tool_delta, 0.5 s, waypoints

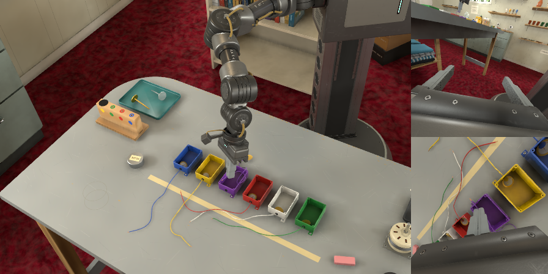R -19 1142 897, -13 95 -27, -42 19 89, 0. L 674 1318 1088, -99 13 7, 7 3 100, 110. Camera 2062, -6 73 68, 100 8 0

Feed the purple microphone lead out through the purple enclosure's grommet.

R472518496493489501500 L500500500
